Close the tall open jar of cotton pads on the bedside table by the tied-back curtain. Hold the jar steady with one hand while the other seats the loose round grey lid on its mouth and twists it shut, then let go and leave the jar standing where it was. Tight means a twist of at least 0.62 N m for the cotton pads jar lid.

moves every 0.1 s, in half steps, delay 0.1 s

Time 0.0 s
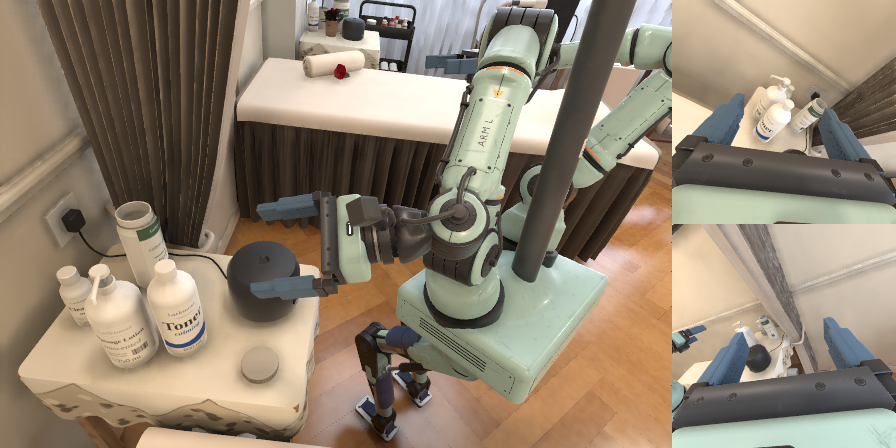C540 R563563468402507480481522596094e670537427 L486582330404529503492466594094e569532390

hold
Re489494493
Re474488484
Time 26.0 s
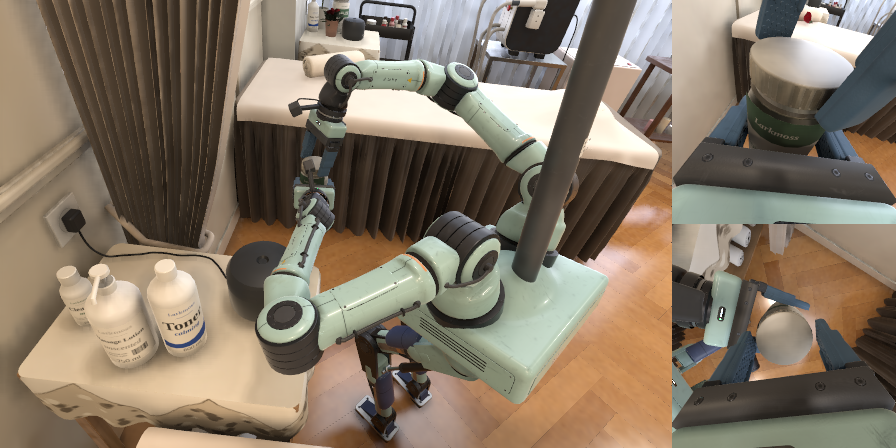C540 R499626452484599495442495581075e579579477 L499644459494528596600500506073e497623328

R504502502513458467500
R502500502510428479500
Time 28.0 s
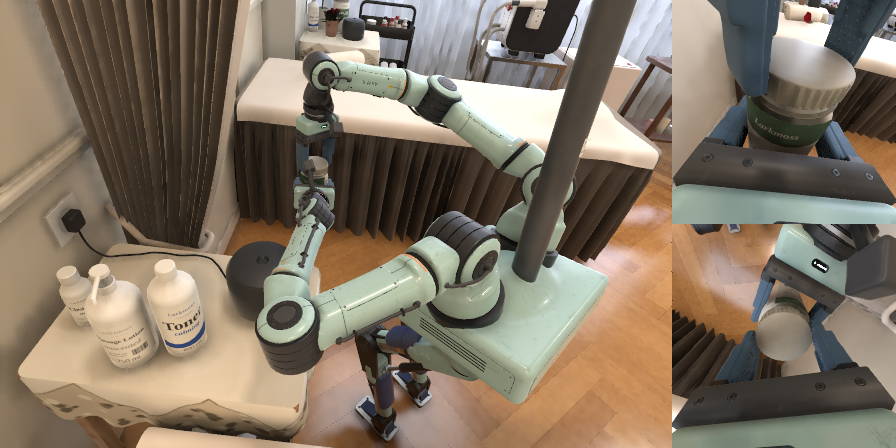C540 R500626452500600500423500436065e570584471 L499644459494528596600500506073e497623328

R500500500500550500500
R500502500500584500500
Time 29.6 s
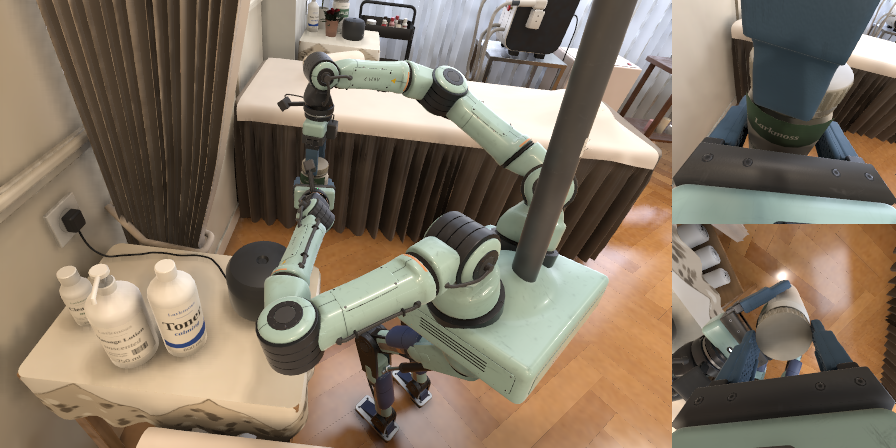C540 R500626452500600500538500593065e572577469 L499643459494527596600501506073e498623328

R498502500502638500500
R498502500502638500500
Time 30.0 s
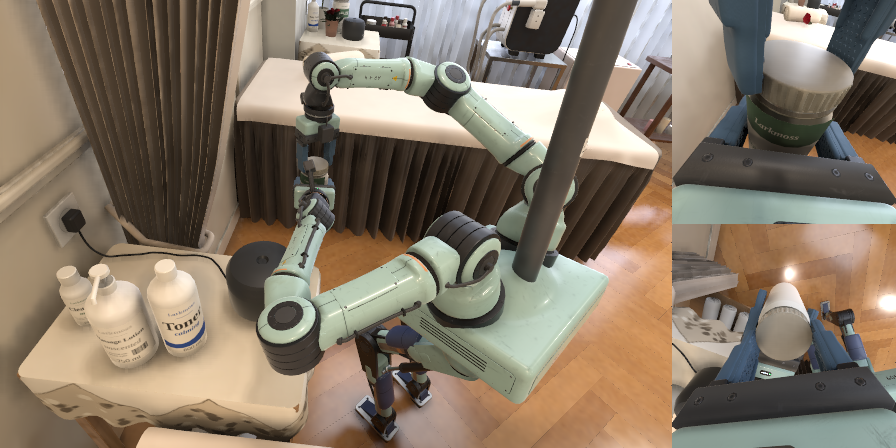C540 R500627452499600500592501540065e573575468 L499643459494527596600500506073e498623328

R498502500500638498500
R500500500502628498500
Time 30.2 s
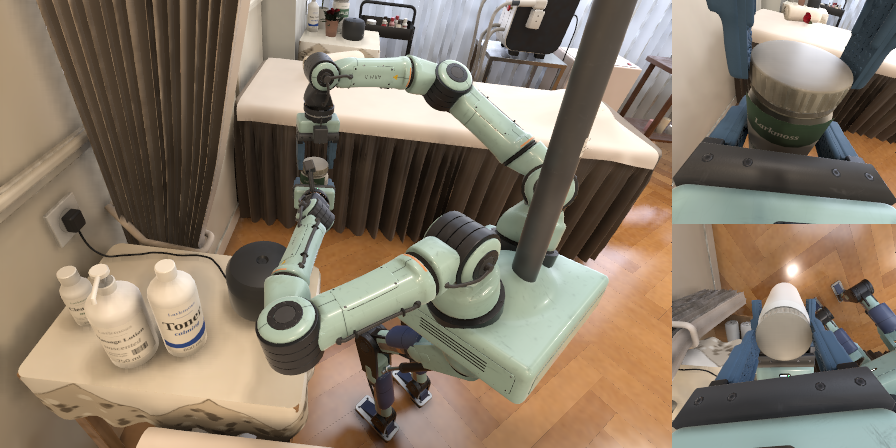C540 R500627452499600499600501503065e573574467 L499644459494528596600500506073e498623328

R500500500502614498500
R500500500502592500500e500496496
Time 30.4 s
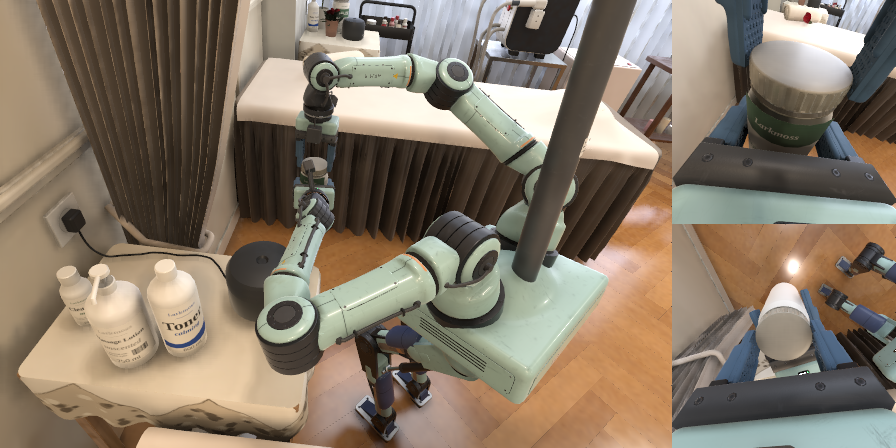C540 R500627452500600500595500469065e573572466 L499644459494528596600500506073e497623328

R500500500502572500500
R500500500500552500500 L498500500498498502500
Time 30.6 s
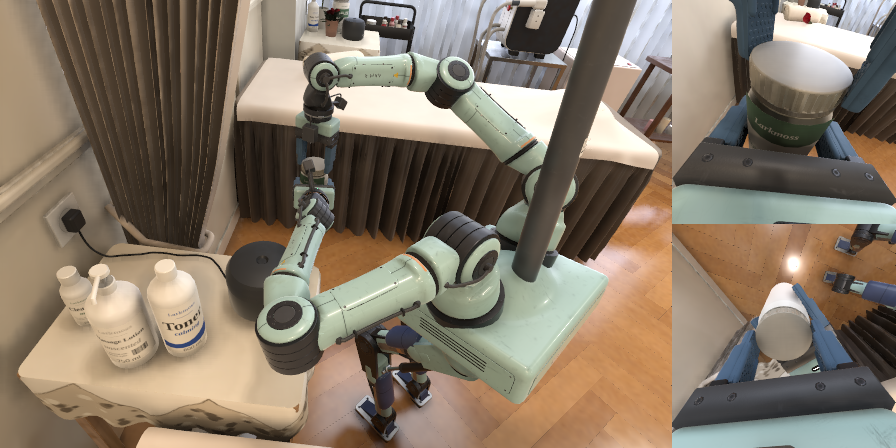C540 R500627452500600500586500449065e573572466 L499643459495527596600500505073e497622328

R500500500500540500500
R500500500500528498500
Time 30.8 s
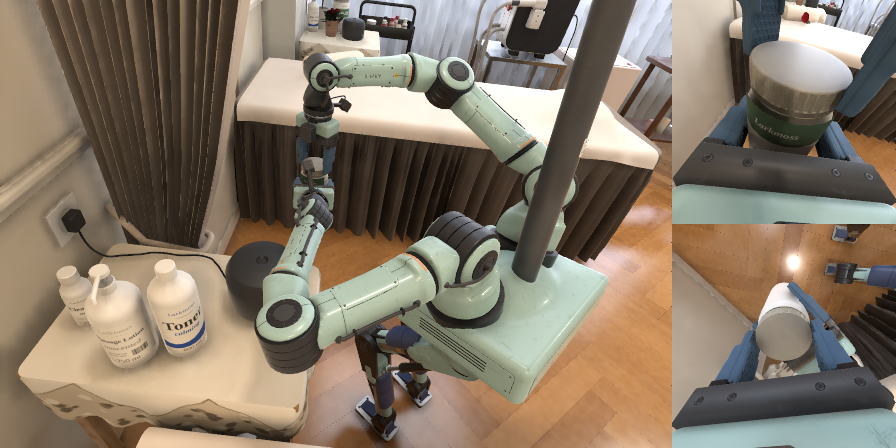C540 R499627452499600500580500440065e573572466 L499643459496528596600500504073e497621328

hold
hold
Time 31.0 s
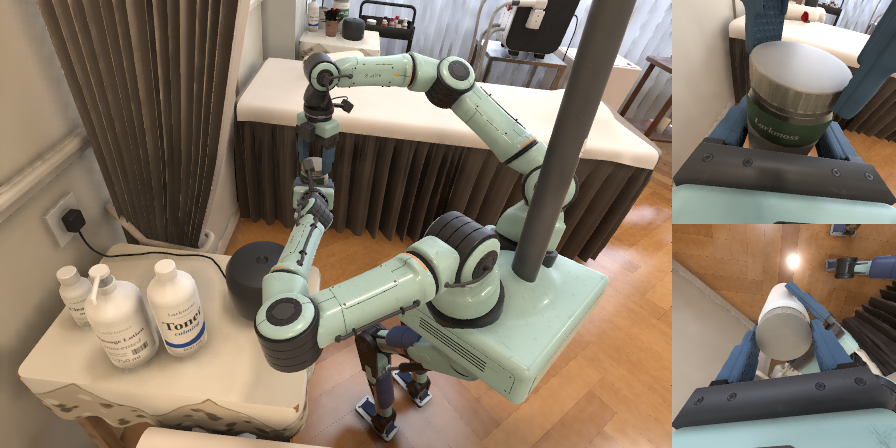C540 R500627452500600500577500437065e573572466 L499643459496528596600500504073e497621328

hold
R500500500500506500500 L498500500
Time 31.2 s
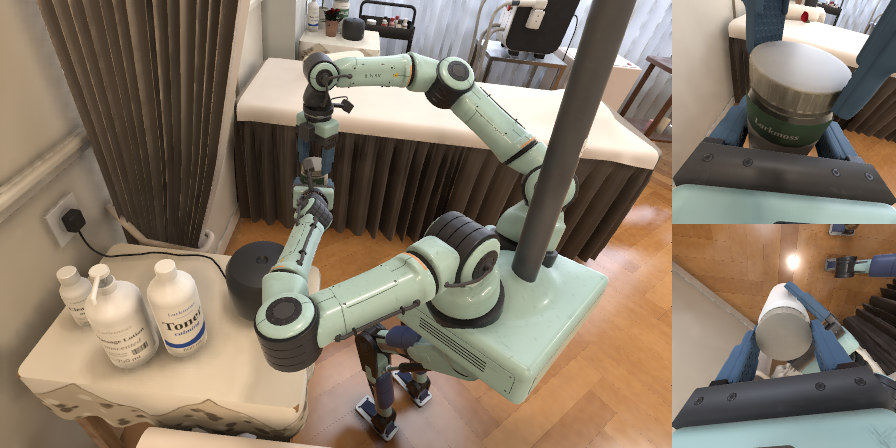C540 R499627452500600500577500436065e573572466 L499643459496528596600500504073e497621328

hold
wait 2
R500492500500500500515 L498492500
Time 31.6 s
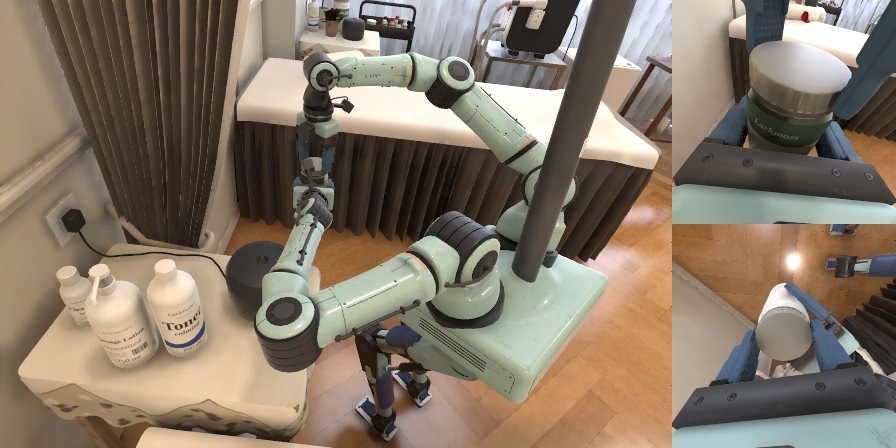C540 R500627452500600500577500436065e573572466 L499643459496528596600500504073e497621328

R500484500500496500500 L498482500
R500478500500494500500 L498476500
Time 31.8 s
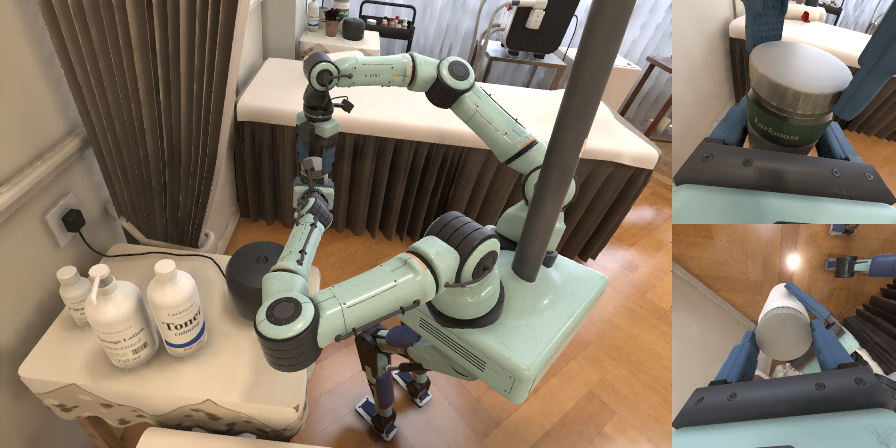C540 R500626452500600500578500437080e573572466 L499643459494528596600501506073e497621328

R500474500 L502476500
R500468500
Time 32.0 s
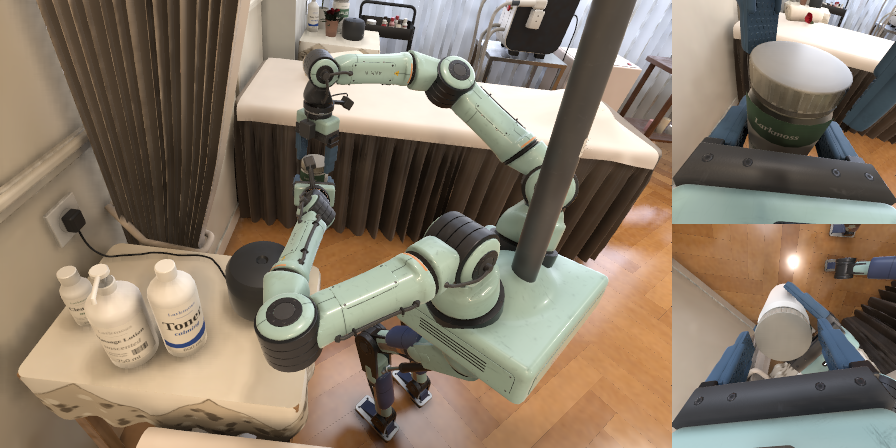C540 R500624452500600500579500439080e573571465 L499640459493528596600501507073e497620328

R502456500
R508446499503500506500 L500498500
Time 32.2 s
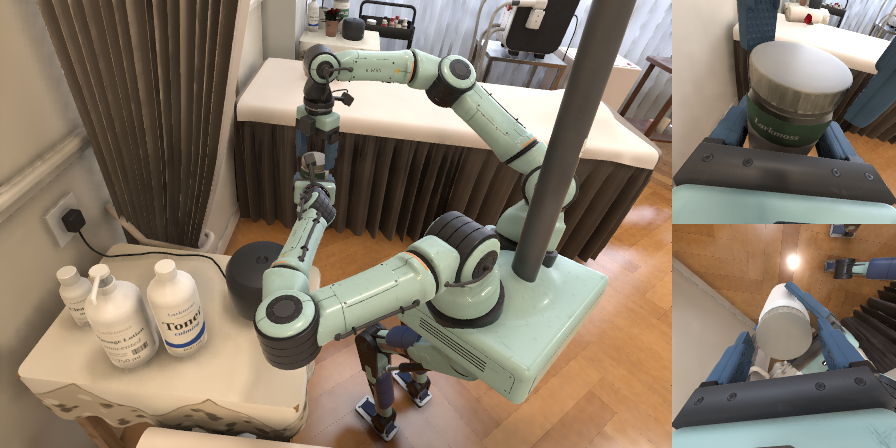C540 R500621452500600500579500439080e573570465 L499640459493528596600501507073e497619328

R516438498503500514500 L500496498
R528446499506500525500 L493482493
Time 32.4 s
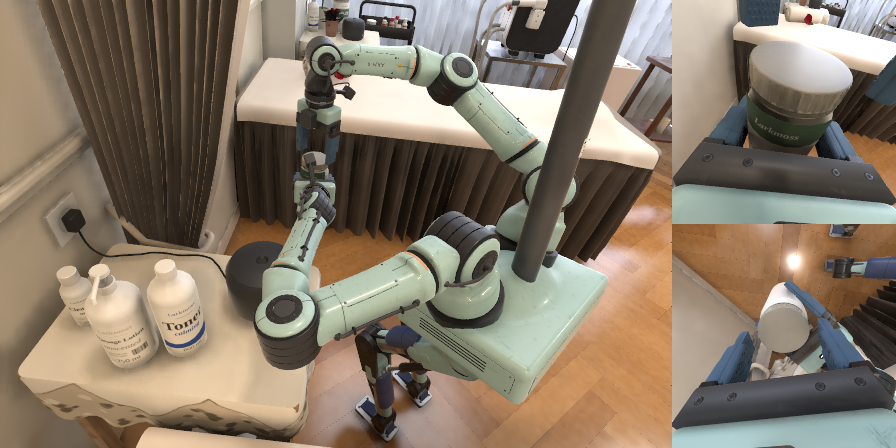C540 R500616452497600501579503439080e575567465 L499639459493528596600501507073e497619328

R540458502507502535500 L486464483500496500500
R548472501508500541500 L468448463500490500500
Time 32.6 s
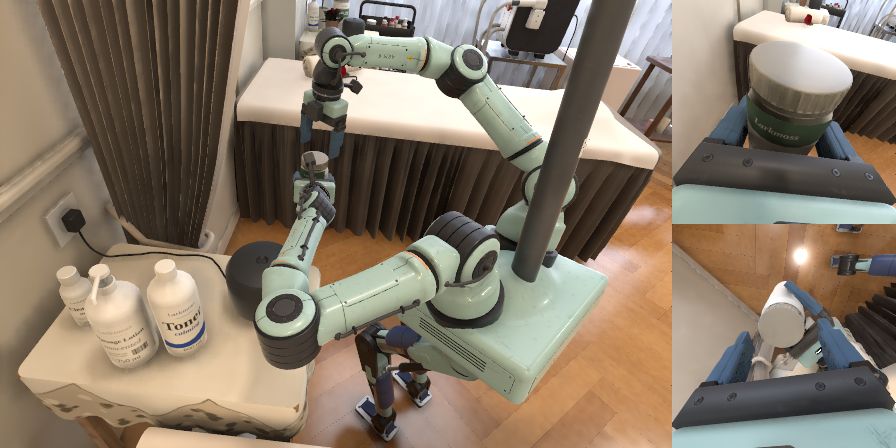C540 R503612452488599503578511439080e582562468 L498637458493528596600501507073e497616327

R552480501508500543500 L452440442500484500500
R554484499510500545500 L434440420500478500500
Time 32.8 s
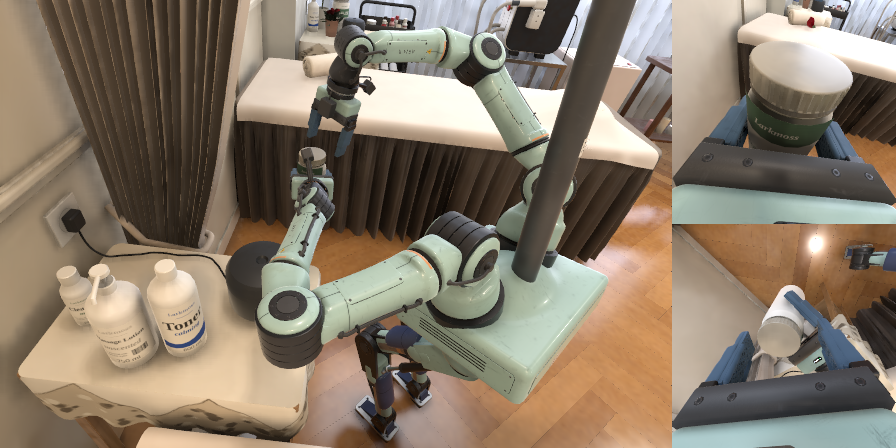C540 R507610453476597505576522439080e593556472 L495633454489528595599501511073e499611323

R554486499510500543500 L422442403502472500500
R554486497510500543500 L417446391502466500500
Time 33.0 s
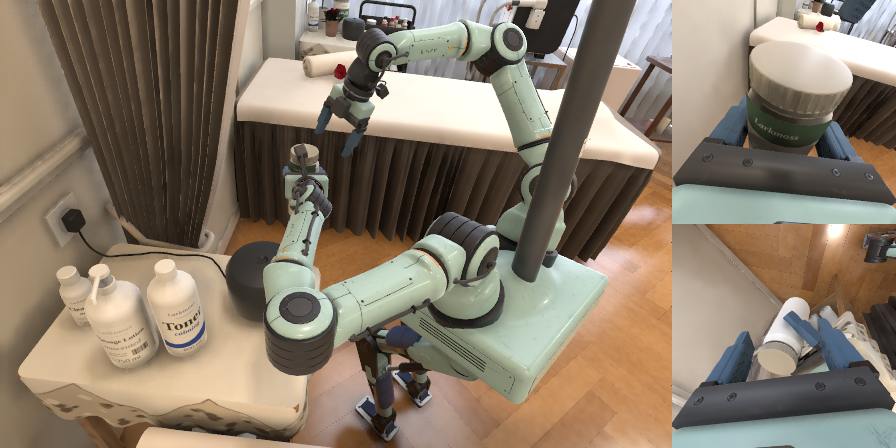C540 R511609453464593508572534440080e603551473 L489628446483528594598501518073e504605317

R552486497508500541500 L414452384502460500500
R546486498508500537500 L412460382500458500500
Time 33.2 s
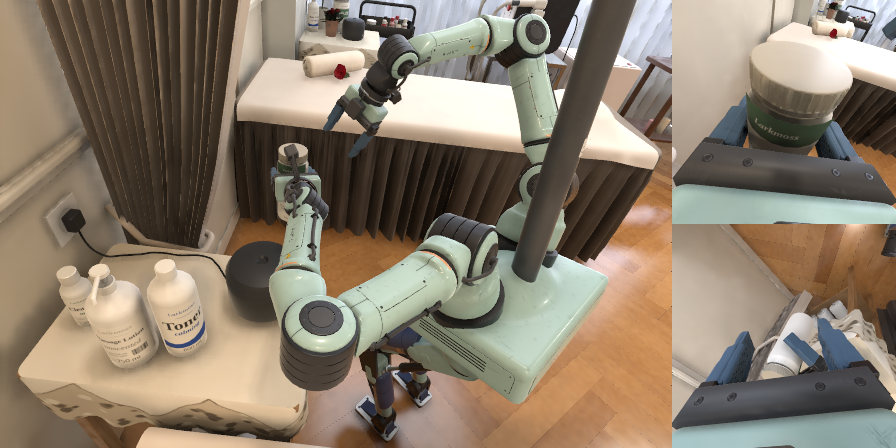C540 R515608452453588511567544440080e613545471 L482624437473528592596500528073e511601309

R540488498507498533500 L408466380500454500500
R532490499504498526500 L402474381500452500500
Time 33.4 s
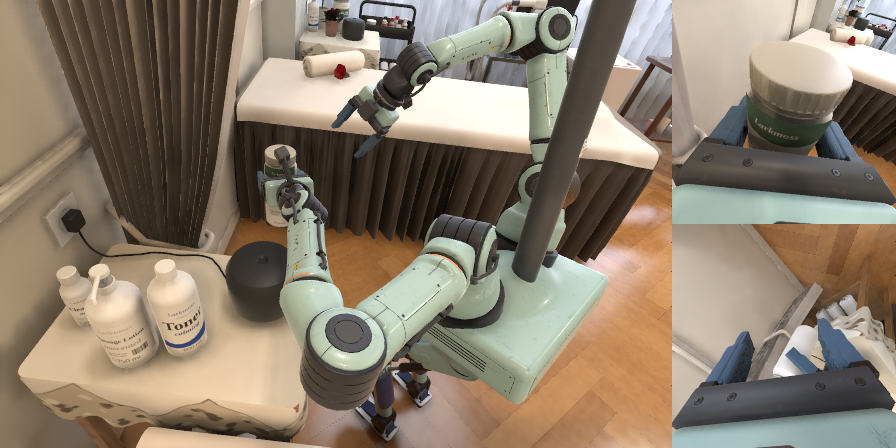C540 R519607452444582512563551441080e621541467 L475621427462528588592500539073e518598304

R524494500504500520500 L398480383500450500500
R516496498 L395486388500450500500
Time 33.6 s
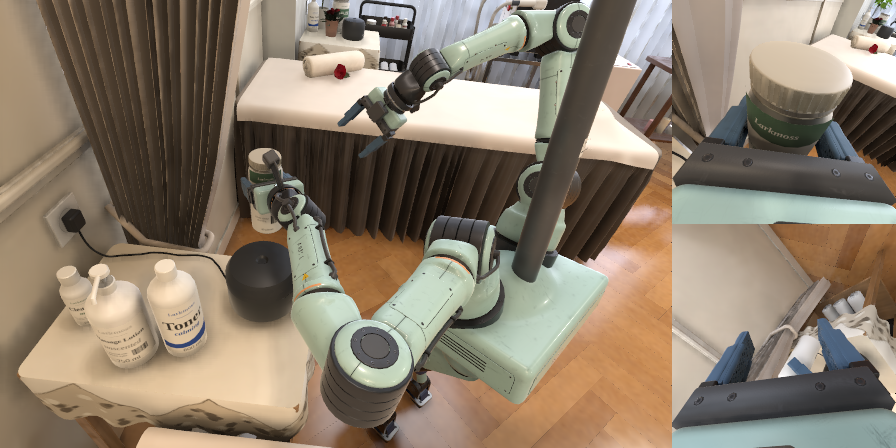C540 R521606452439578513560556442080e626538463 L468619418450528582586500552073e523598300

L393492394500448500500e530538475
L392496402500448500500e513546487
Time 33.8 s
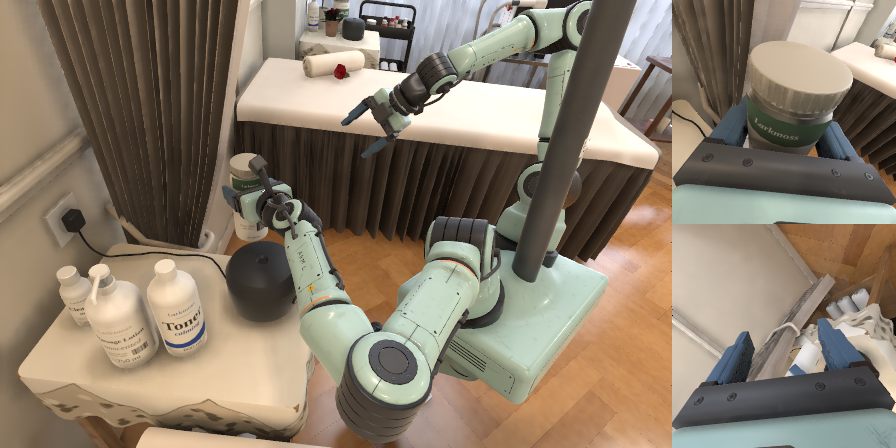C540 R522606452437577513558558442080e628537462 L459618409440528575578500563073e526600297

L393500408500448500500e499552494
L398500417500450500500
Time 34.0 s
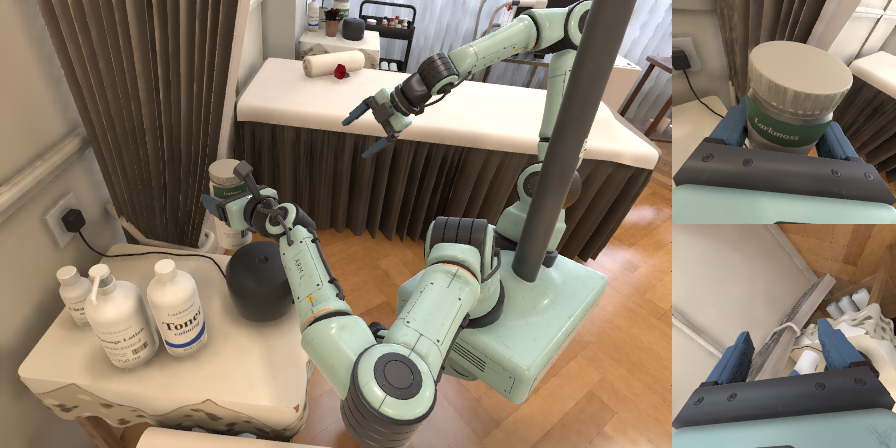C540 R522606452437577513558558442080e628537462 L450618401429528565568500574073e527604297

L402500425500450500500
L409500436500448500500
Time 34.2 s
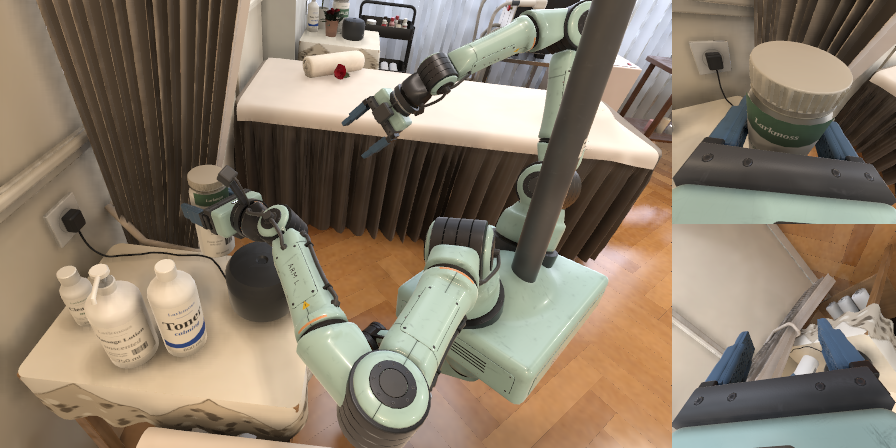C540 R522606452437577513558558442080e628538462 L442618395421528555557500582073e525607297

L414500446500448500500
L421502455500448500500e444530542
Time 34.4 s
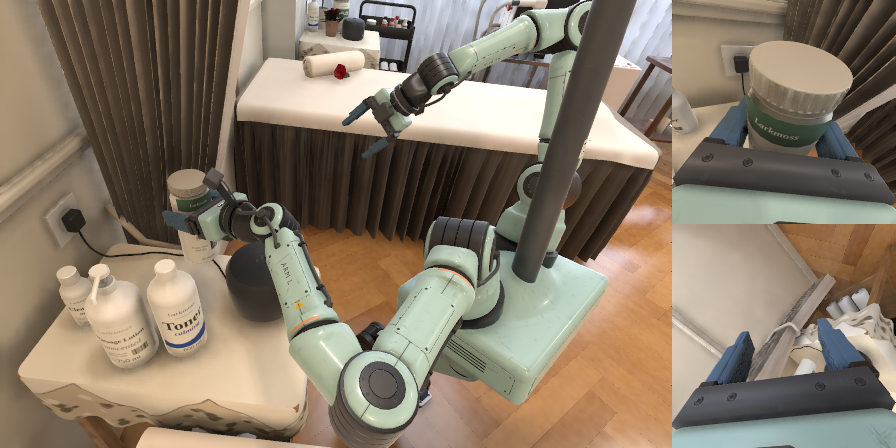C540 R522606452437577514558558442080e628538461 L435618390414528543545500590073e522610300

L426500463500450502500
L433502470500448502500
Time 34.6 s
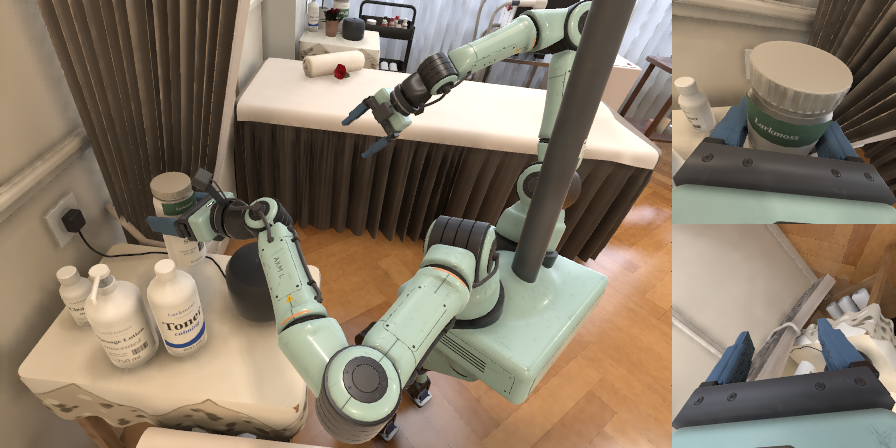C540 R522606452437577514558558442080e628537462 L429618386409528530532500595073e517612303

L438502478500448500500
L444504483500448500500e432506567
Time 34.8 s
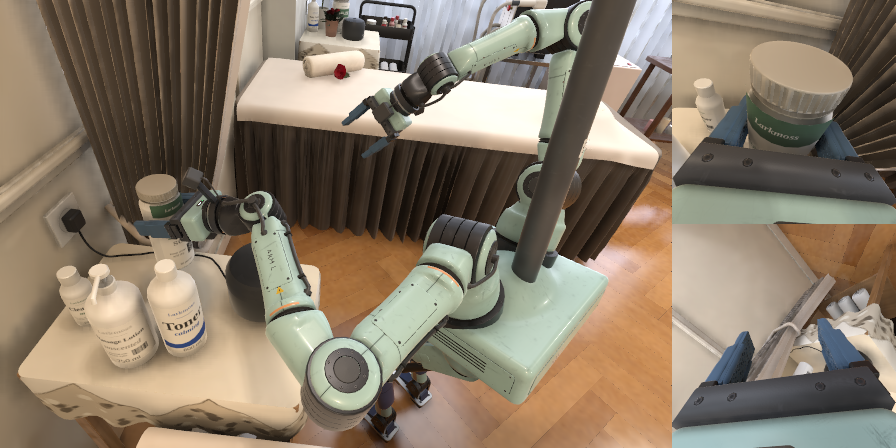C540 R522606452437577514558558442080e628537462 L424619384405528517518500598073e512613307

L447508487500450500500
L451522491500452500500e437496576
